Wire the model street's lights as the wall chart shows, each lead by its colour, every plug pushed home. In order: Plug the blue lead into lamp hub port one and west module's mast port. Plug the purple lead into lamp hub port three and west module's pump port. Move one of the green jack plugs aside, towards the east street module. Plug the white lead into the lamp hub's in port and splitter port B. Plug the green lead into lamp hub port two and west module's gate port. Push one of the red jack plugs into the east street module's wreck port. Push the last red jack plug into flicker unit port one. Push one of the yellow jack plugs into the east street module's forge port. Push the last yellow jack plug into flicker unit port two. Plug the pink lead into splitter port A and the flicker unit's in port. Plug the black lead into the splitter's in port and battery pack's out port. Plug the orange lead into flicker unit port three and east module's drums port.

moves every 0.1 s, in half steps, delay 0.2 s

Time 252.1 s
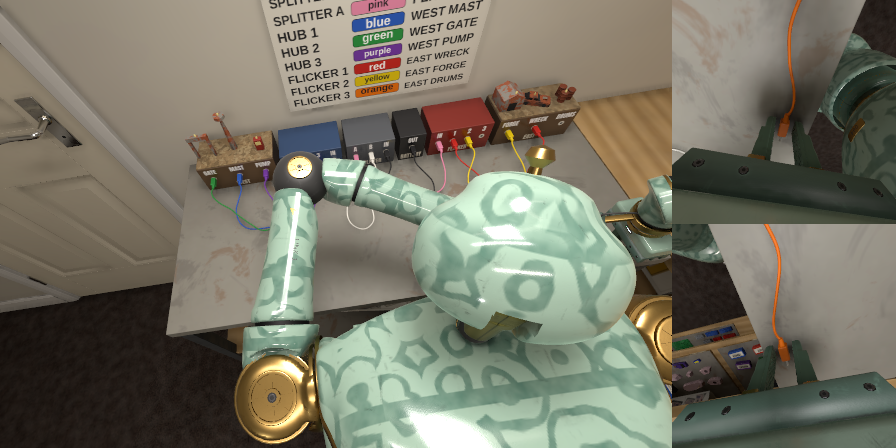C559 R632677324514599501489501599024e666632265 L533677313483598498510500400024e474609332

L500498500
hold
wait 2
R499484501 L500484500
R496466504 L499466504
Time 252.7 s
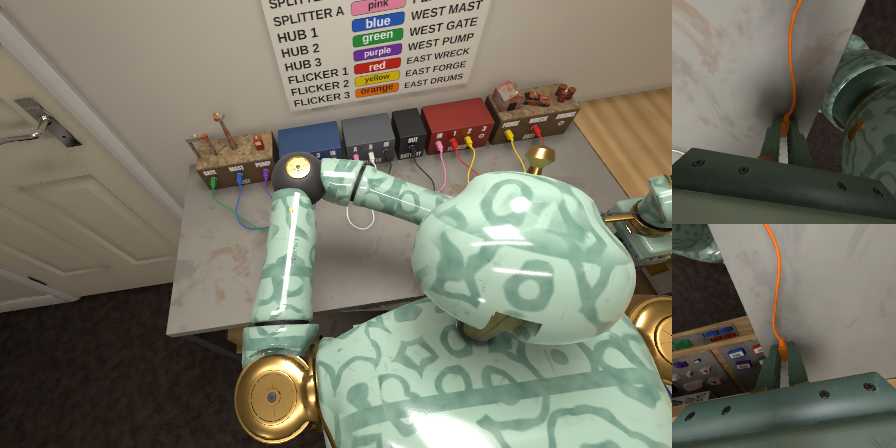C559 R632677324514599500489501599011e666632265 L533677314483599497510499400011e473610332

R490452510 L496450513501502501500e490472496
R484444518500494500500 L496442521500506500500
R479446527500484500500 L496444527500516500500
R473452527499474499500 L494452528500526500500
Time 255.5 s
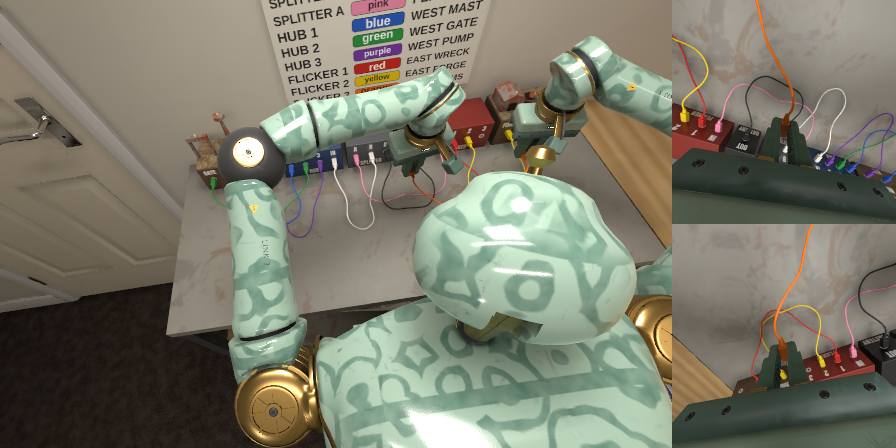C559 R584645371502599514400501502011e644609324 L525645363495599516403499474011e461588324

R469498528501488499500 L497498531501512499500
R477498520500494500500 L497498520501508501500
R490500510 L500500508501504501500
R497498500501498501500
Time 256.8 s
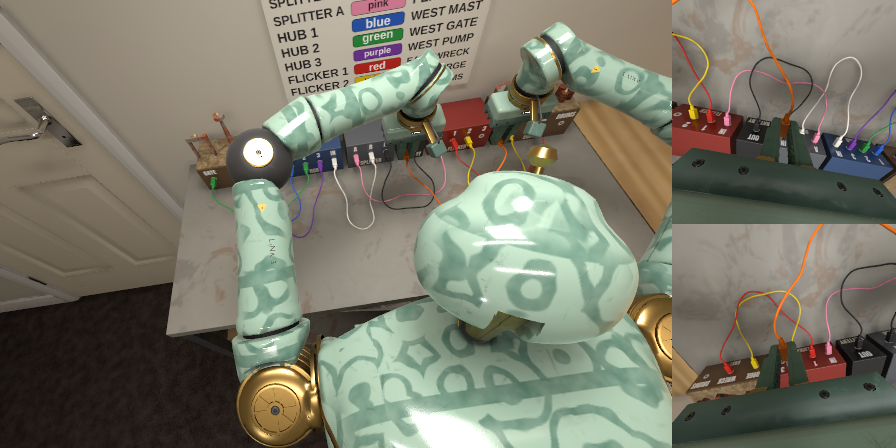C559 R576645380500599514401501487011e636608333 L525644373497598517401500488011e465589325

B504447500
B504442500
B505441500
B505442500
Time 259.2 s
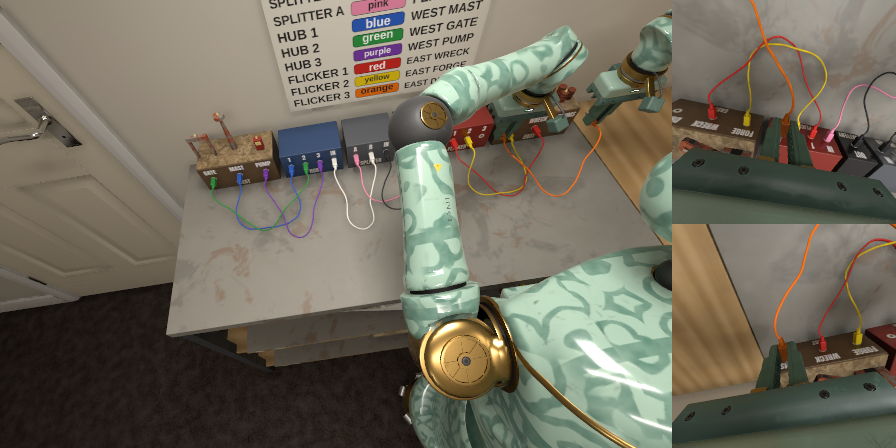C559 R632652395499599514401501487011e691610346 L580651388497598517401499488011e521593339

R497554517 L498554516500500500500
R498544513 L498544513
R499530510 L499530510
R500520508 L497520508
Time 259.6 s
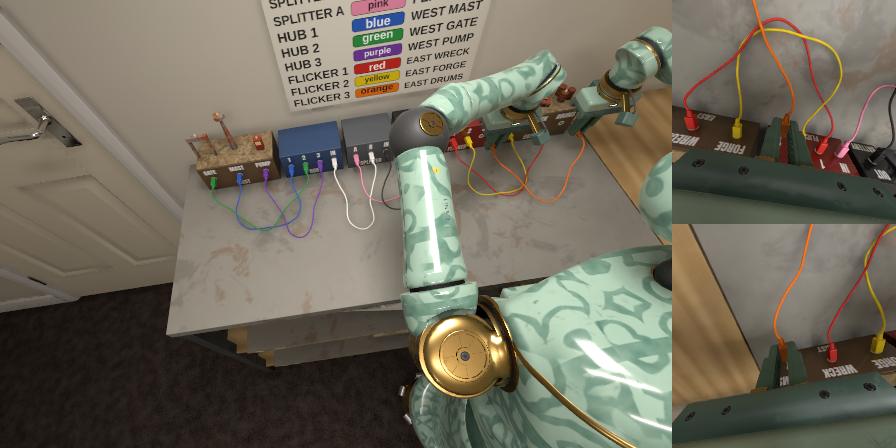C559 R631664400499599514401501487011e690616348 L580663392497599517401499488011e522600342

L497508506
R500502500
hold
hold
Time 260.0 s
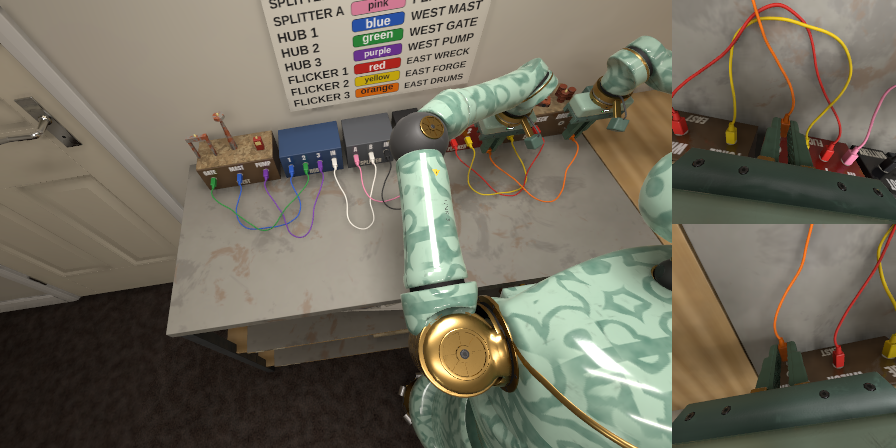C559 R631668401499599514401501487011e689619348 L580667394497599517401499488011e522603343

R500498500 L500498500499500499500
R500498503 L501498501
R497496506 L503498506
R497496508 L500498508500498500500
R499498510 L499498510
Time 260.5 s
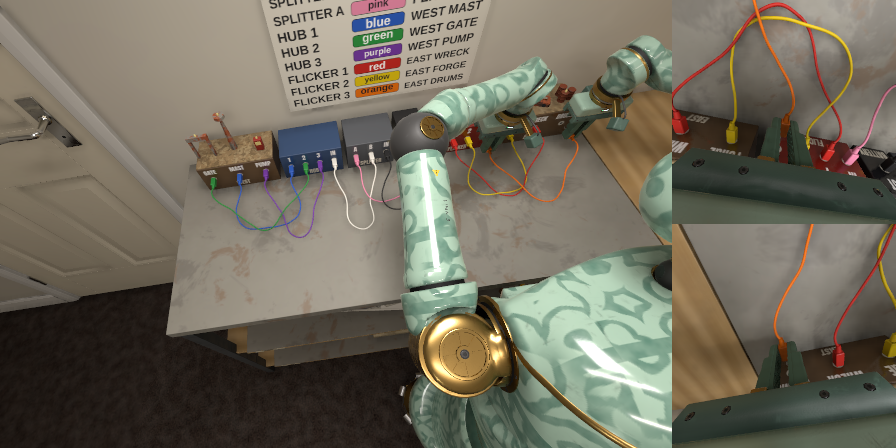C559 R631668402499599514401501487011e689619349 L580667394498599516401500488011e522604343

R499500507 L500498508
R499500507 L499498507
R500498506 L500498506
R499498504
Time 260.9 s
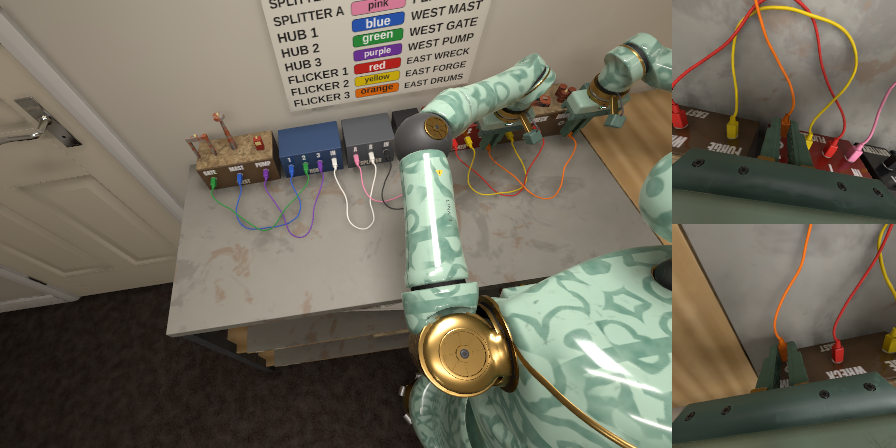C559 R631668404499599514401501487011e687619349 L580667397497599516401500487011e524604343

R500498503 L500498503
R500498503 L499498504
R499498504 L499498504
R499498504 L500498503
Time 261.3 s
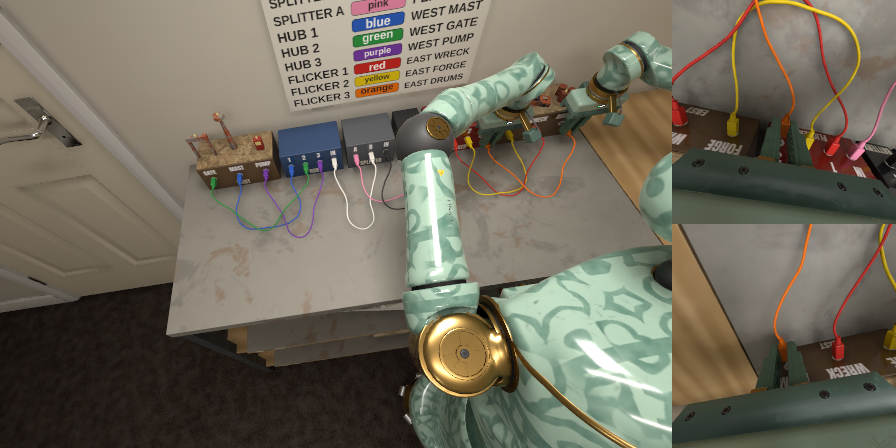C559 R631668405499599514401501487011e686619350 L579667398497599516401500487011e525605343

R499498504 L499498504
R500498506500500500500 L500498506
R500498506 L500498506
R500498508 L500498508
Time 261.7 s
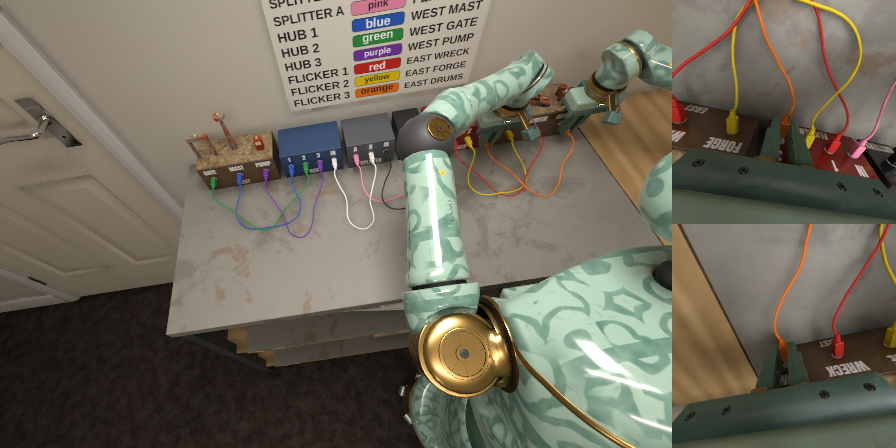C559 R630668406499599514401501487011e685619351 L579667399497599516401500487011e526605343

R500498508 L500498508
R500498506 L500498508
hold
hold
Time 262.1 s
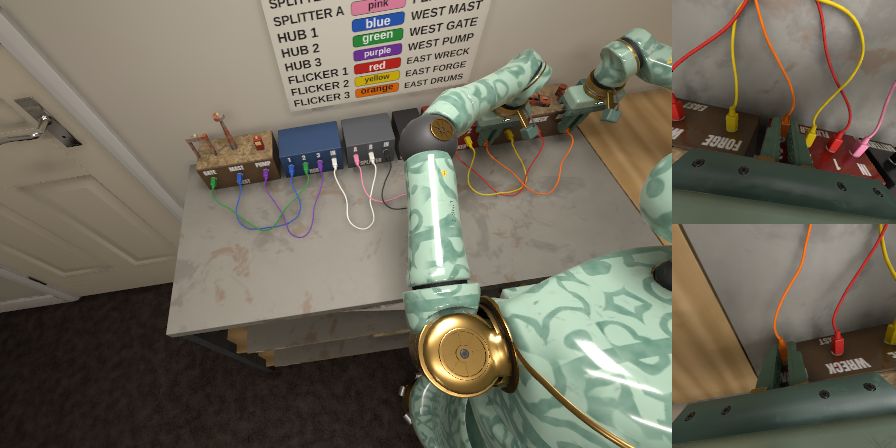C559 R630668407499599513401501487011e685618351 L579667400497599516401499487011e526605343

hold
R500498506 L500498506
R500498508 L500498508
L500498508
L500498508
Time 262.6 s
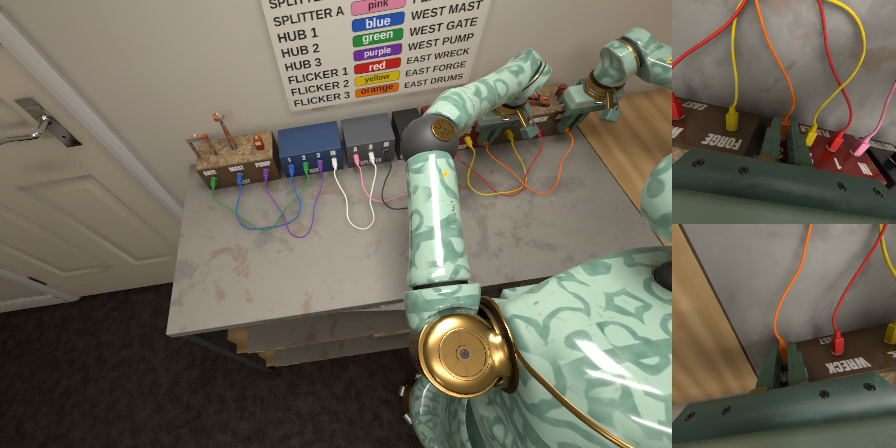C559 R630668407499599513401501487011e684618351 L579667400497599515401499487011e527606344

R500498508 L499498510
L500498511
R499498510
L500498511
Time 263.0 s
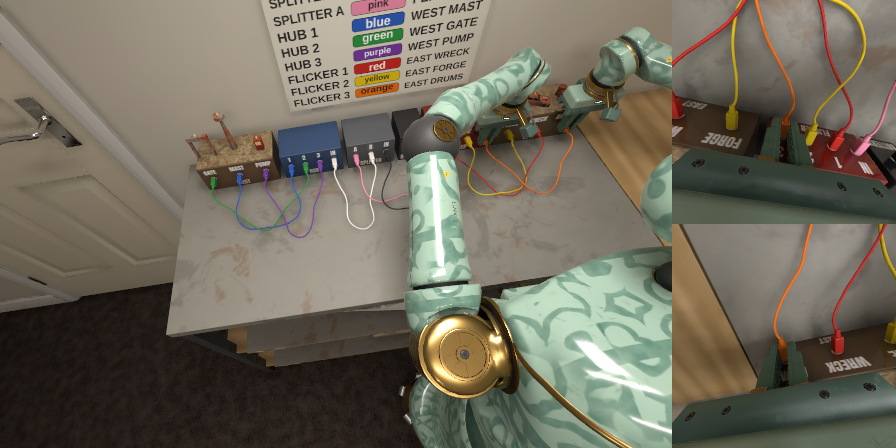C559 R630668408499599513401501487011e684618351 L579667401497599515401499487011e527606344

hold
R500498508 L500498508
L500498508
L500498508
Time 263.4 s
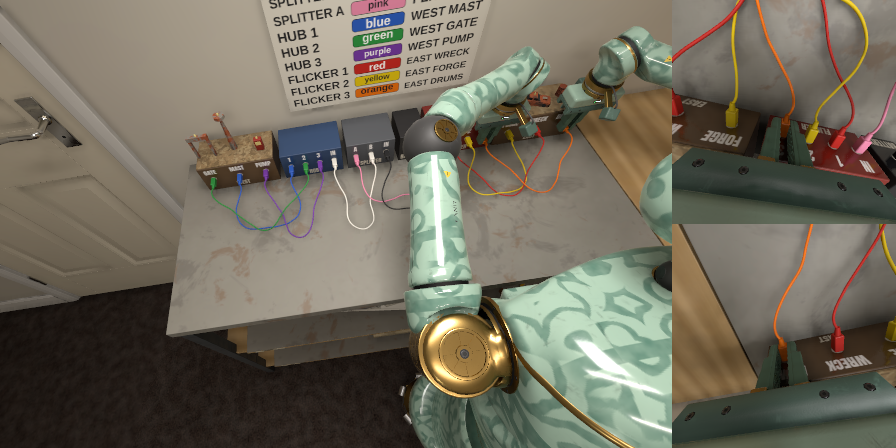C559 R630668408499599513401501487011e684618352 L579667402497599515401499486011e528606344

R500498508 L500498511
hold
R499498510
hold
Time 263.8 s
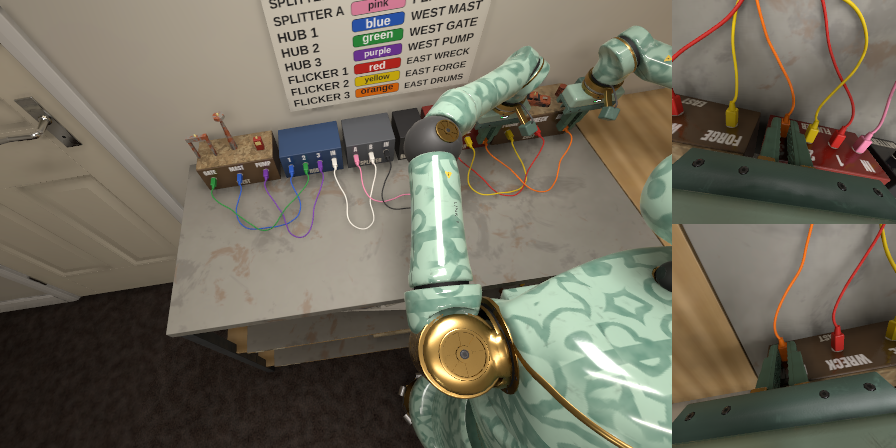C559 R630668409499599513401501487011e683618352 L579667402497599514401499487011e528606344

hold
R500498508
R500498506 L500498508
R500498503 L500498506
R500498500 L500498503
L501498501
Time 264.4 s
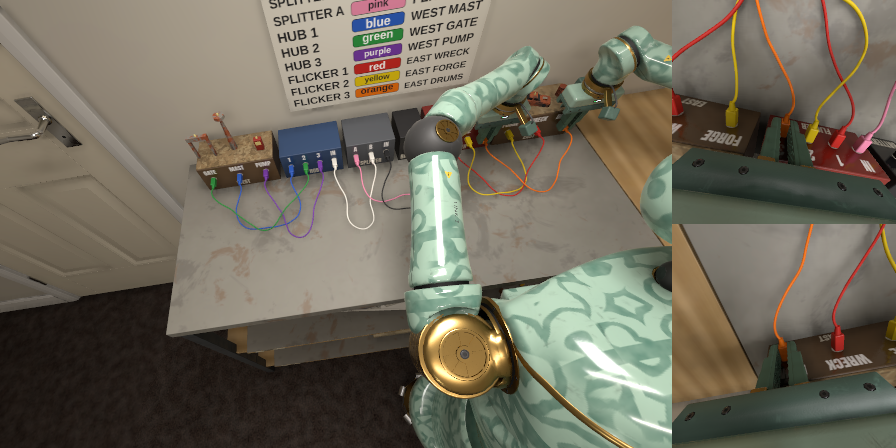C559 R630668409499599513401501487011e683618352 L579667402497599515401499487011e528606344

R500498500
hold
R500498497 L500498500
hold
L501498499
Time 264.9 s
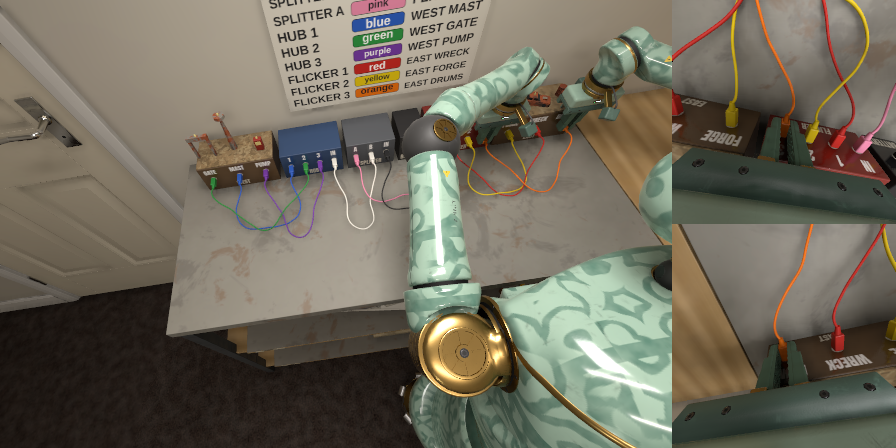C559 R630668409499599514401501487011e684618351 L579667402497599516401499487011e527606344

hold
hold
R501498496
L501496496
R501498499 L501498499
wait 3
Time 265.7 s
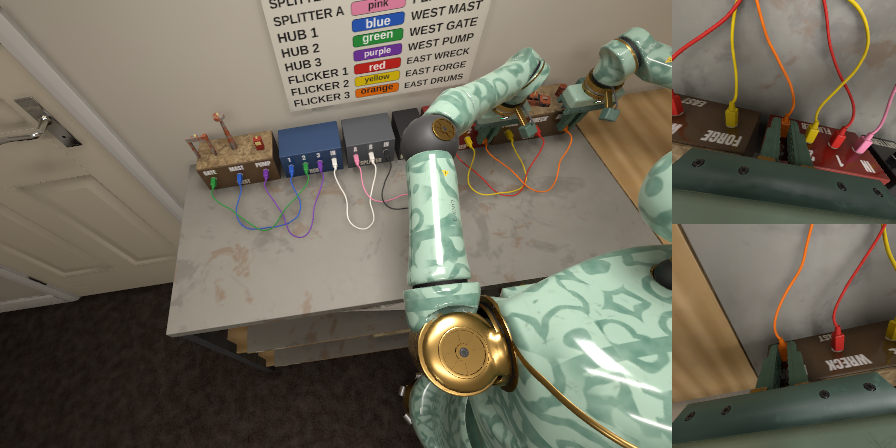C559 R630668409499599514401501487011e684618351 L579667402497599516401499487011e527606344

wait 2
R501498499500500500515 L503498497500500500514
R501498499500500500513 L503496497500500500513
hold
R500498497 L500498500
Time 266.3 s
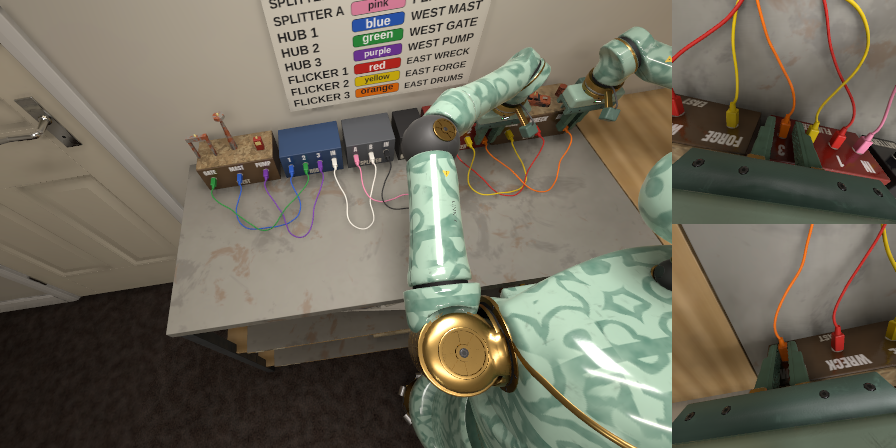C559 R630668409499599514401501487025e684618351 L579667402497599516401499487025e527606344

R500494497 L499496499
R500482497 L499484496
R500468494 L500468494
R500454492 L500454492
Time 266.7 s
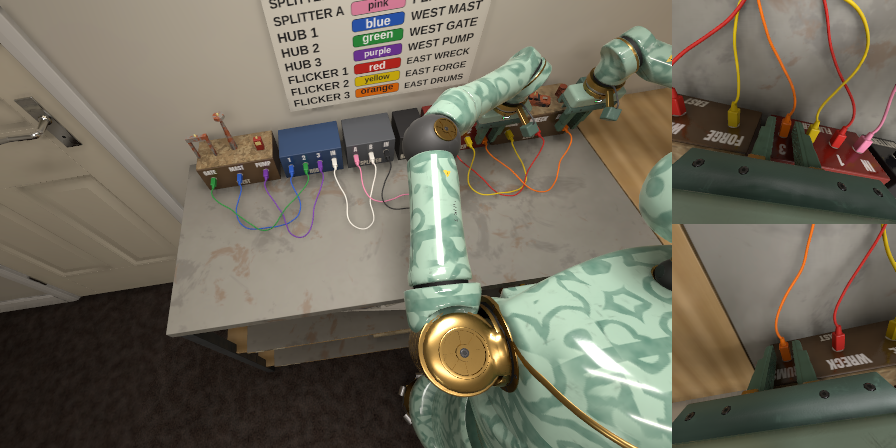C559 R630667408499599514401501487024e684618351 L579666402497599516401499487024e528606344

R502442487 L502444487
R502436484 L500436483
R502434482 L502432479
R503436475e506454486 L503434472
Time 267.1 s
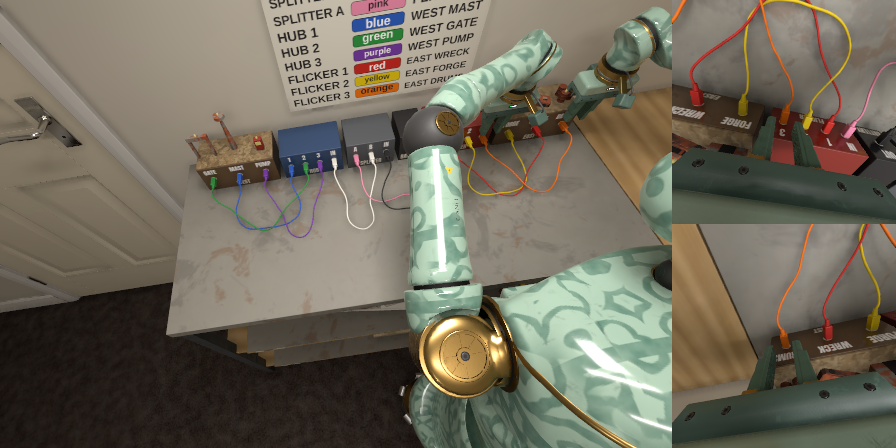C559 R630656407499599514401501487024e685613350 L579656400497599516401500487024e527600342

R505440465 L503442463
R506446455 L505448453
R506454446 L506454446
R508464439 L506464441
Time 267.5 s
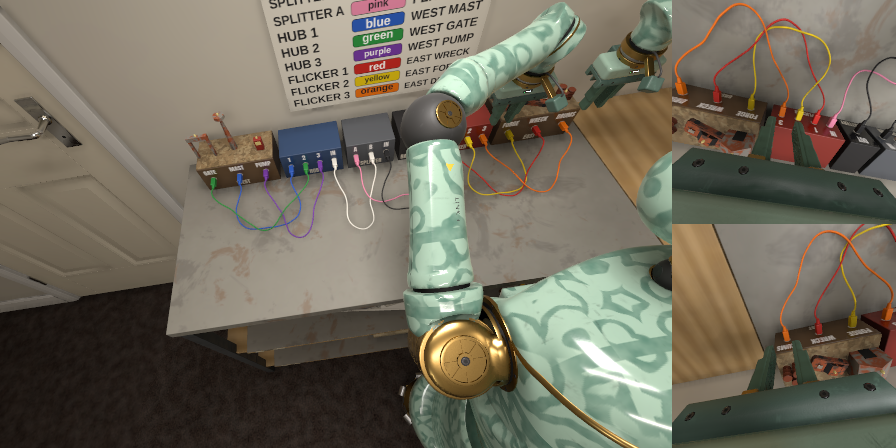C559 R631643401499599514401501487024e686604347 L580643393497599516401500487024e525592339

R509474438 L506474441
R508482442 L505484445
R506488452 L505490453
R503494466 L503492466
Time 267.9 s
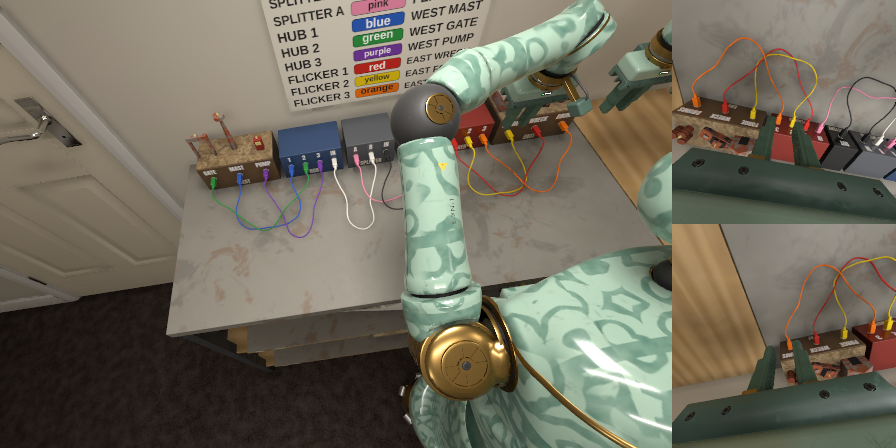C559 R633636388499599515401501487024e692600342 L582636381497599517401500487024e521585335

R502496479 L503496477
R500498489
hold
hold
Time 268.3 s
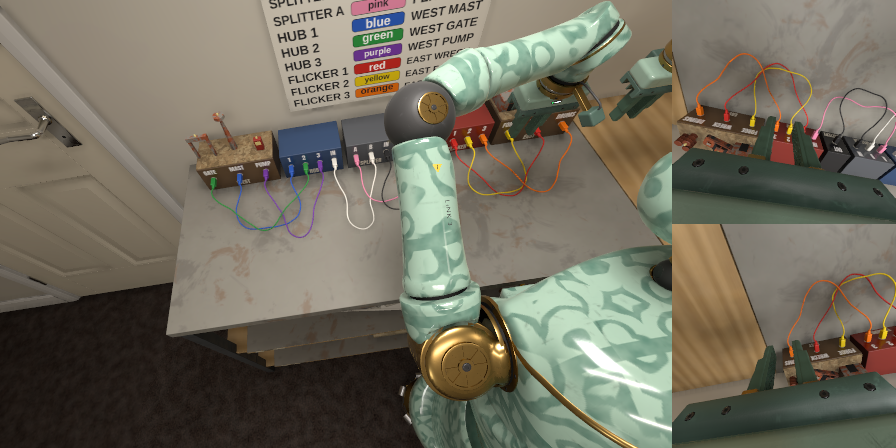C559 R634635381499599514401501487024e695600339 L582635374497599516401499487024e519582333

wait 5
L500498497
hold
hold
hold
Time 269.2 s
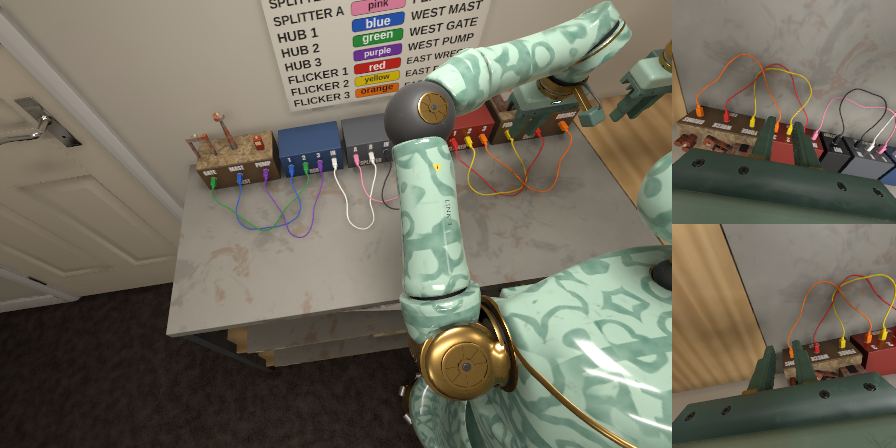C559 R634635381499599514401501487024e695600339 L582635374497599516401499487024e519582333

hold
hold
hold
hold
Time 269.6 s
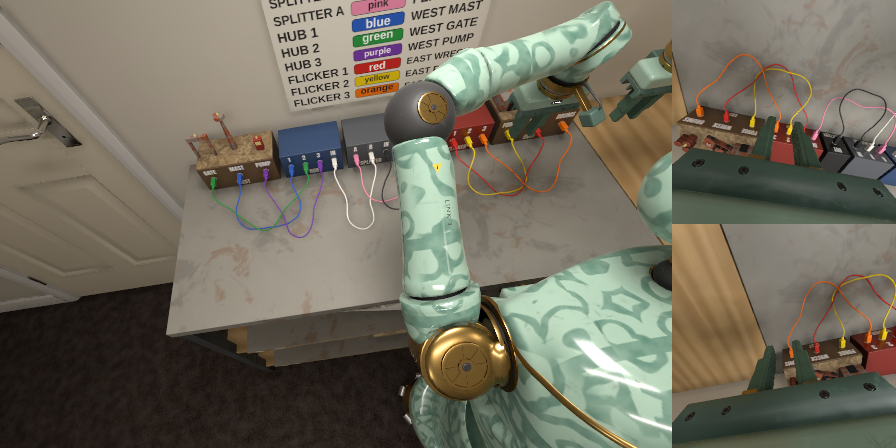C559 R634635381499599514401501487024e695600339 L582635374497599516401499487024e519582333

hold
hold
hold
hold
